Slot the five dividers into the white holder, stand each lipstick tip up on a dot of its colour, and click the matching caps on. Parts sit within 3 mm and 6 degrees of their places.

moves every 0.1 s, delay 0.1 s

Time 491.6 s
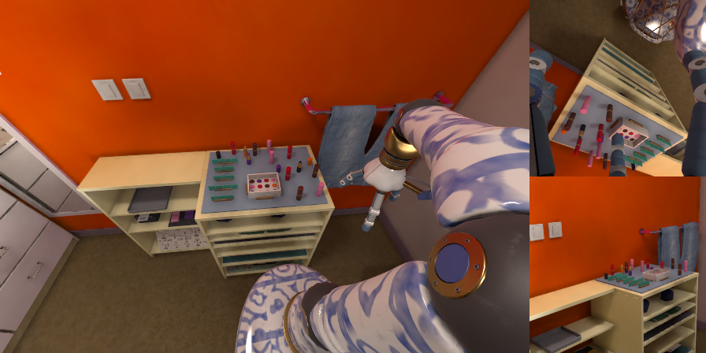C547 R566607331500600499402500481142t500418647i571541647m429541647e536528257

hold
B503501499
B510505497
B519509495
B529514493
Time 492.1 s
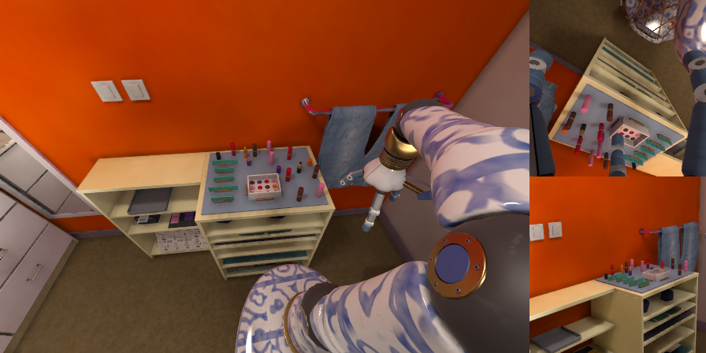C546 R566607331500600500402500481142t500418647i571541647m429541647e536528257

B537517491
B543520489
B545521488
B547522487
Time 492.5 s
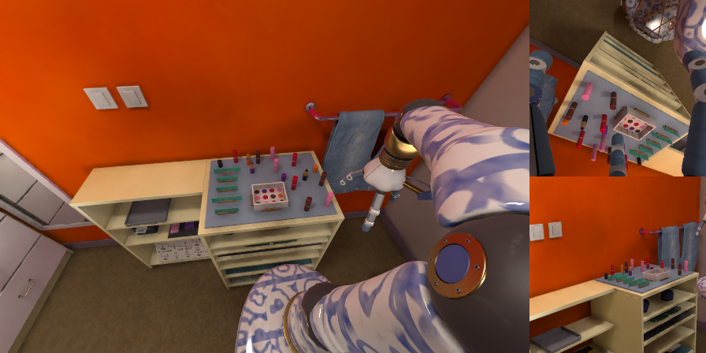C547 R566607331500600499402500481142t500418647i571541647m429541647e536528257

B545521488
B542519489
B536516491
B528513492
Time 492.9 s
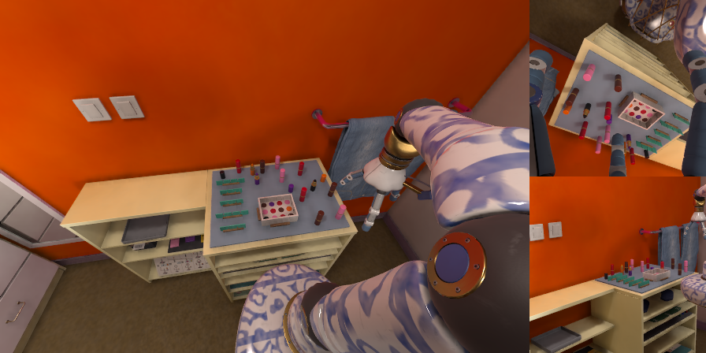C547 R566607331500600499402500481142t500418647i571541647m429541647e537528255

B519509495
hold
hold
hold
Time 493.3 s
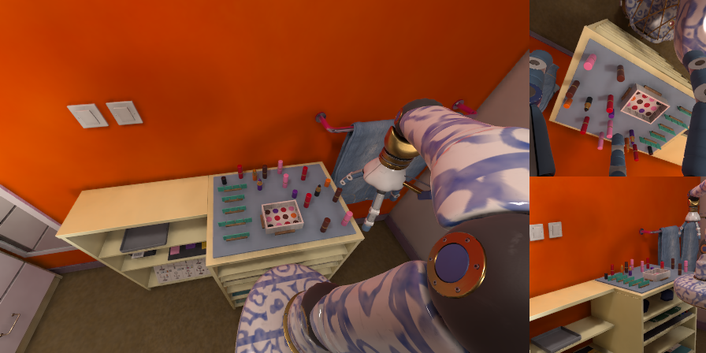C547 R566607331500600499402500481142t500418647i571541647m429541647e536528256

hold
hold
hold
hold
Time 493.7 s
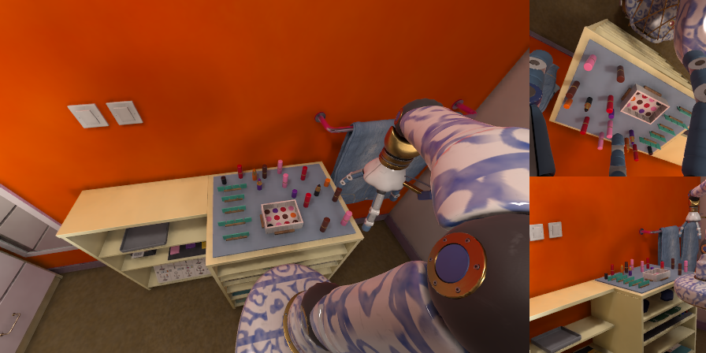C547 R566607331500600499402500481142t500418647i571541647m429541647e536528257

hold
R492498502500504500500t500502500i499499500m501499500
R483496504500508500500t500507500i494497500m506497500
R470500506500513500500t500512500i490494500m510494500
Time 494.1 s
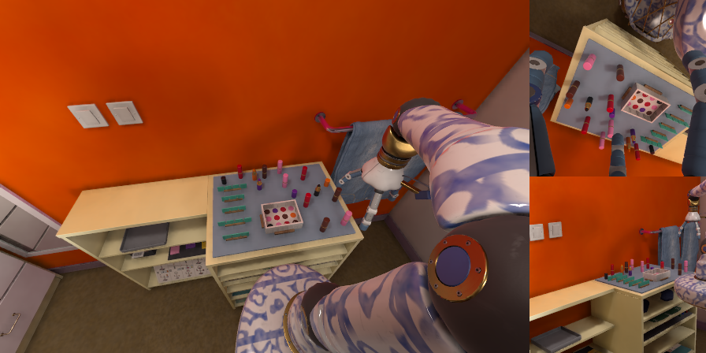C547 R563606332500600500401500486142t500421647i568539647m432539647e536528256

R461506508500517500500t500511500i490495500m510495500
R455510510500519500500t500508499i491495499m509495499
R454512510500520501500t500506500i491495500m509495500
R454514510501520501500t500505500i491494500m509494500
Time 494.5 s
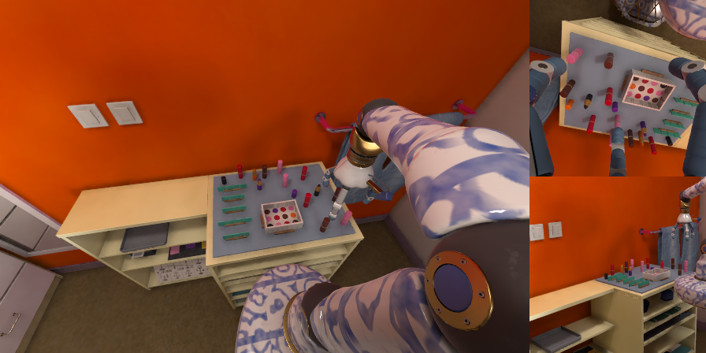C547 R548609334501600499400501509116t500433647i557533647m443533647e535528256

R455515510501520501500t500506500i490494500m510494500
R454515510500520501500t500507500i490494500m510494500
R455515510500521501500t500508500i490494500m510494500
R455516510501520501500t500508500i490494500m510494500
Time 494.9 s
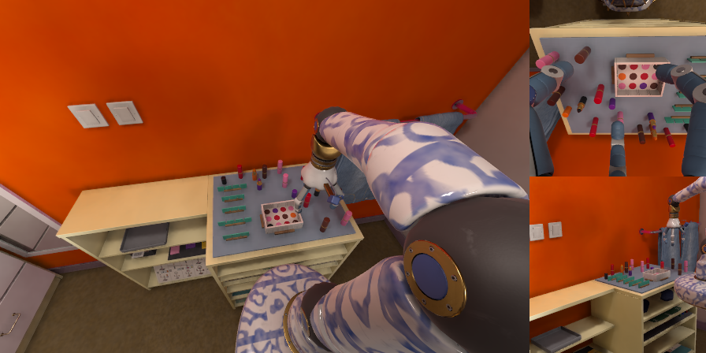C547 R526616339501600499409501541090t500442647i544525647m456525647e532527261

R455517510501520501500t500508500i490494500m510494500
R455518510500520501500t500508500i489494500m511494500
R455518510500520501500t500508500i489494500m511494500
R455518510501521501500t500511500i489494500m511494500
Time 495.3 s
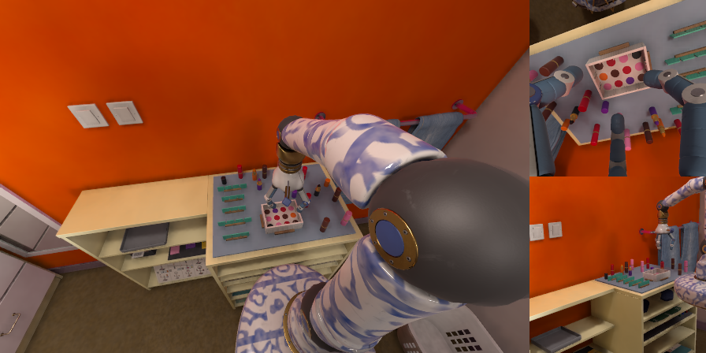C547 R510623342501600499422501563068t500451647i533519647m467519647e529527268

R455518510501520501500t500512500i495497500m505497500
R456518510501520501500t500512500i495497500m505497500
R456519511501520501500t500512500i496498500m504498500
R456520510501520501500t500503499i495497498m505497498
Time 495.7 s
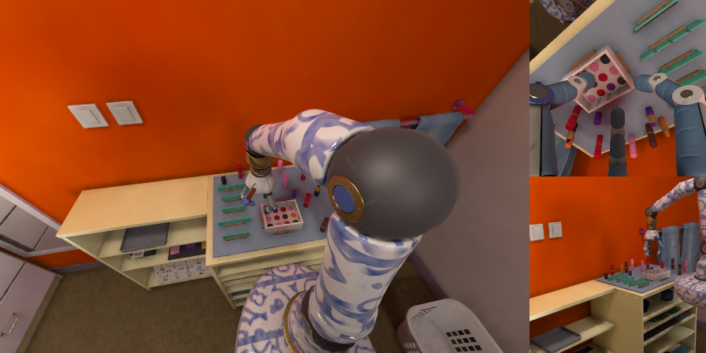C547 R489631346501600500447501585043t500467647i524514647m476514647e521529282

R456521510501520501500t500510497i485491494m515491494
R458520510501520502500t500504500i500499500m501500500
R462520509500519501500t500505499i495497499m505497499
R470519508500514501500t500511496i489494495m510494495
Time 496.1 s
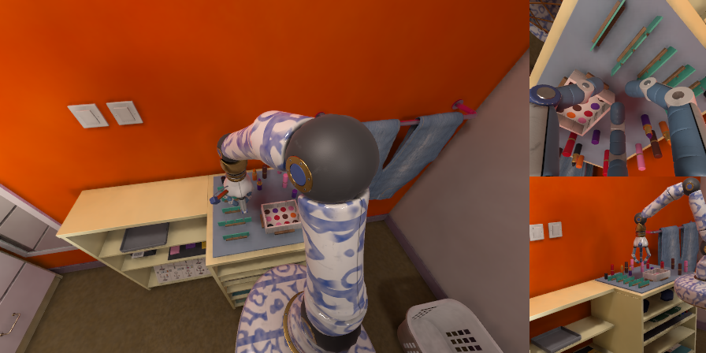C547 R473639349500600500470500595028t500474646i517510645m483510645e515532291

R480516506501509501500t500500501i505503502m495503502
R491509503501505501500
hold
hold
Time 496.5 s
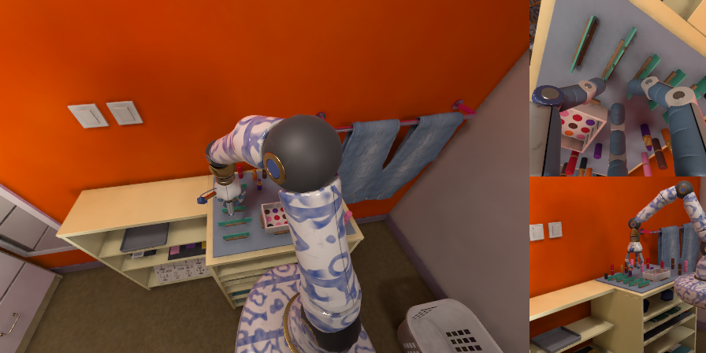C547 R466645350500600500482500598033t500475646i521512647m479512646e508536297

hold
hold
hold
R500512499t500505500i495497500m505497500
R500524498
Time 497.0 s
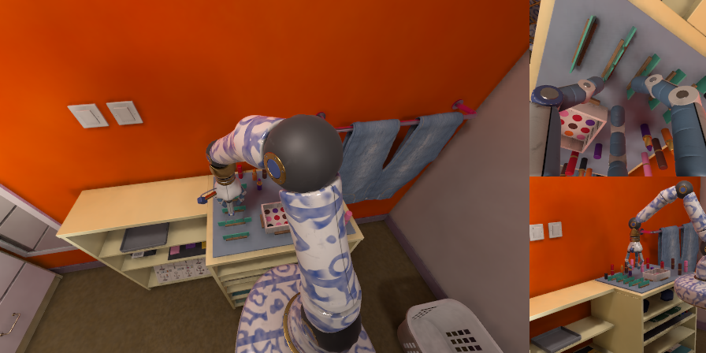C547 R466645350500600500482500598036t500474647i522513647m478513647e508536297

R501534498t500505500i495497500m505497500
R501536497t500505500i495497500m505497500
R501532498t500505500i495497500m505497500
R500526499t500505500i495497500m505497500
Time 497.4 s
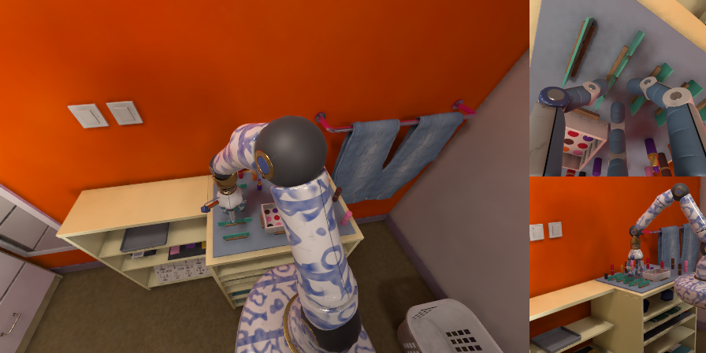C547 R466659349500600500482500598021t500481647i516509647m484509647e504540304

R500517500t500505500i495497500m505497500
R500509500t500505500i495497500m505497500
Rt500505500i494497499m505497499
Rt500505500i494497499m506497499
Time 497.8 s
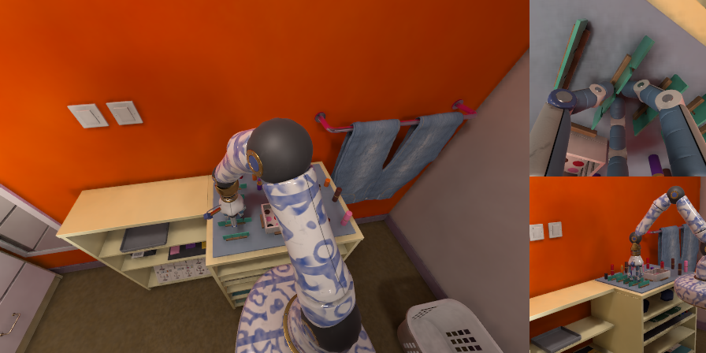C547 R467665349500600500482500598008t500488647i510506647m490506647e502542306

Rt500501500i498499500m505497500
Rt500500499i499499499m505497499
Rt500511494i487492491m513492491
R500499500t500521488i475486481m523486480
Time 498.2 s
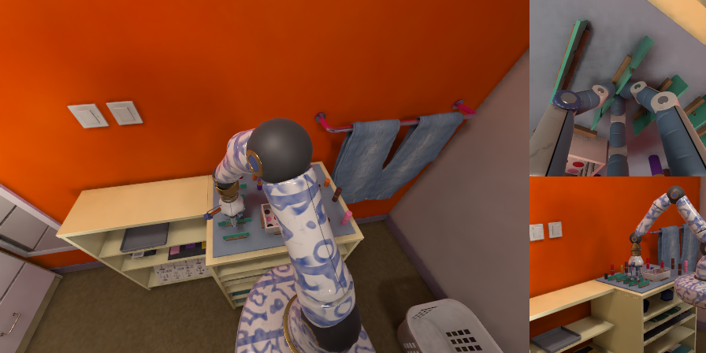C547 R467665349500600500482500598004t500488647i508505647m493504648e502542306

R502491500t500527483i469482473m530482472
R505480500
R516472500m528483474
R529468500
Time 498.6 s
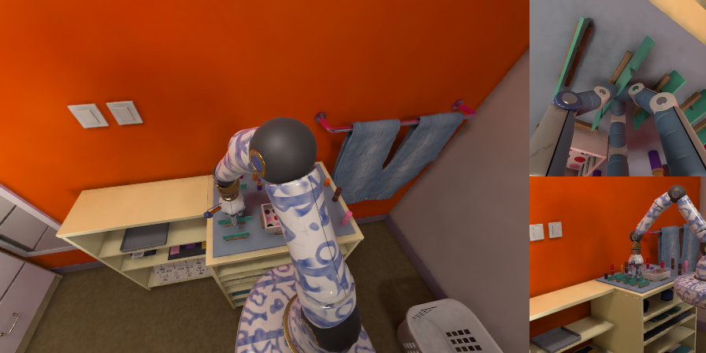C547 R468660349500600500482500598000t500491646i505504645m495504646e506539302

R542473501
R550481502
R554490502
R556495502
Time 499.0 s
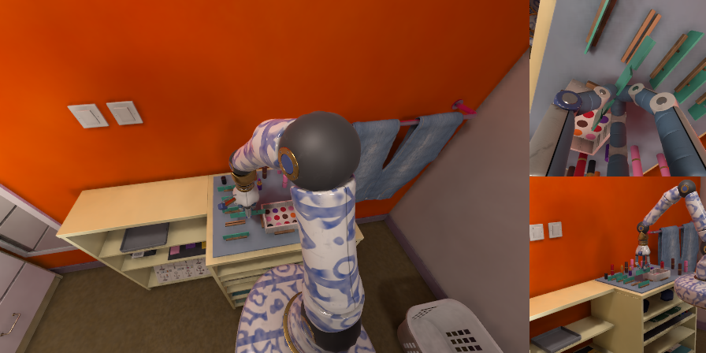C547 R483650350499600500482500598000t500491646i505504645m495504646e514534296

R555500502
R550504502
R540506502
R528506501
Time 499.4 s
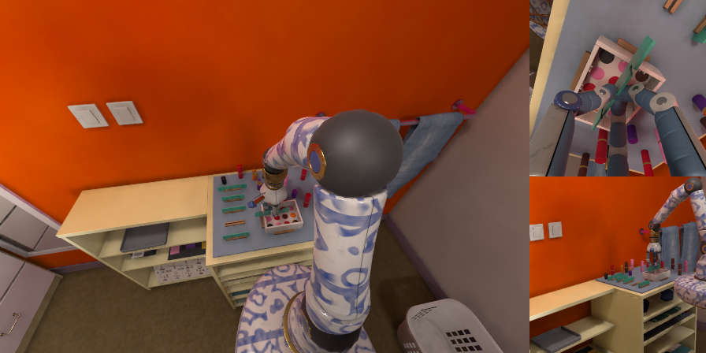C547 R505650351499600500482500598000t500491646i505504645m495504646e522532293

R514504500
hold
R500500500
hold
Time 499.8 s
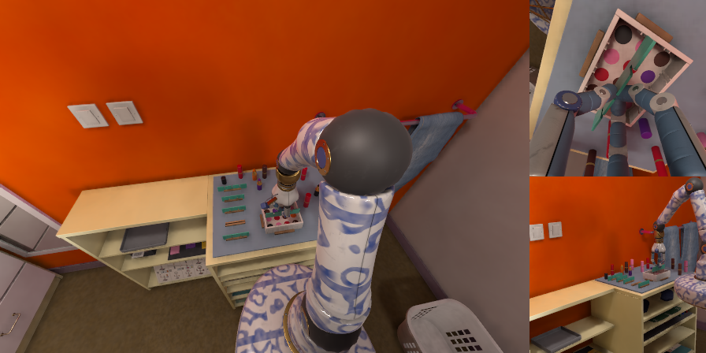C547 R513652351499600500482500598000t500491646i505504645m495504646e524532293

hold
R500501500
R501503500
R501504500
R501504499499500500500
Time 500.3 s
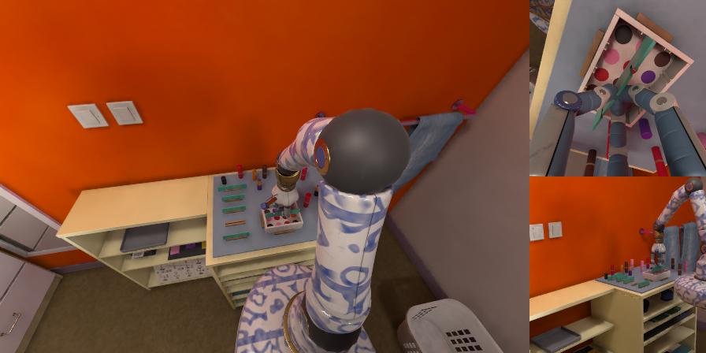C547 R513652351500600500482500598000t500491646i505504645m495504646e523532294

R500505499
R500506500
R500506500
R500505500
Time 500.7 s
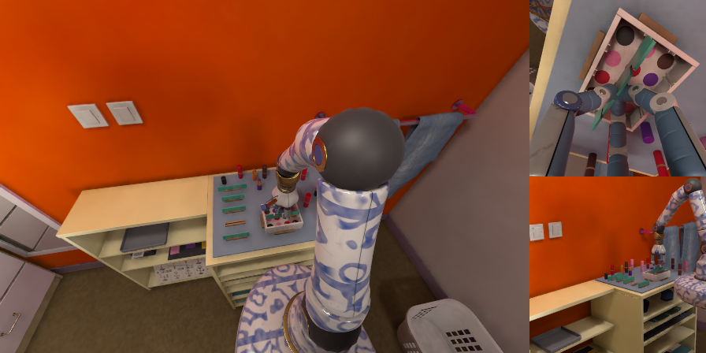C547 R513655351500600499482501598000t500491646i505504645m495504646e523533296

R500505500
R500506500
R500506500
R500506500
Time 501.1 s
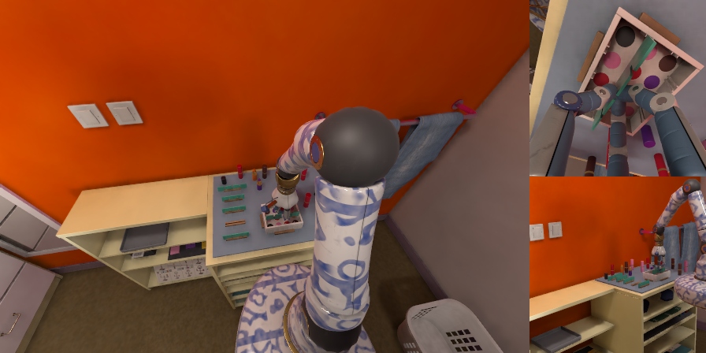C547 R513657351500600499482501598000t500491646i505504645m495504646e523533298

R500506500
R500506500
R500506500
R500507500
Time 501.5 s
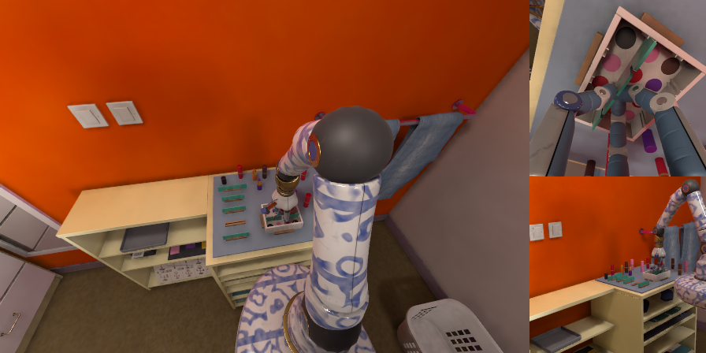C547 R513660351500600499482501598000t500491646i505504645m495504646e522534300

R500507500
R500506500
hold
hold
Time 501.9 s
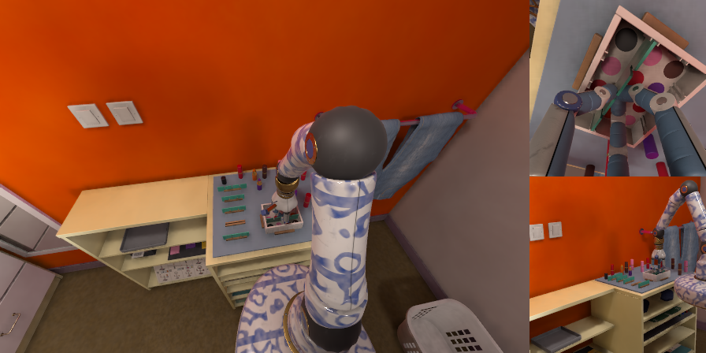C547 R513662351500600499482501598000t500491646i505504645m495504646e522535301

hold
Rt500513493i484490489m516490489
R500500500500501500500t500499500i499500500m501500500
Ri501500500m499500500
Rt500499500i501500500m499500500
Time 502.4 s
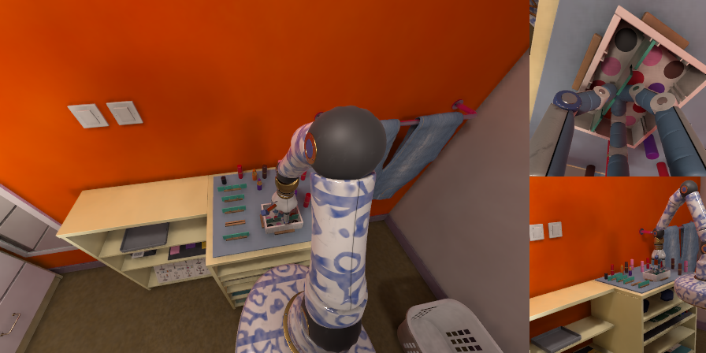C547 R513662351500600499483501598003t500489647i507506646m493506647e522535301

Rt500499499i501500499m499500499
Rt500498499i502501499m498501499
Rt500496499i503501499m496501499
Rt500497500i503501500m496501500
R500499500i504502500m495502500
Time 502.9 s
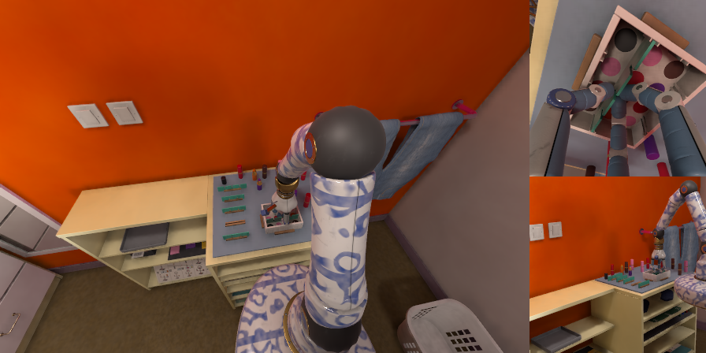C547 R513662351500600499483501598009t500486645i509507645m490507645e522535301

R500491501t500493501i509504501m491504501
R499483502t500489501i512506501m489506501
R494481506m491505501
R486483511i506503501
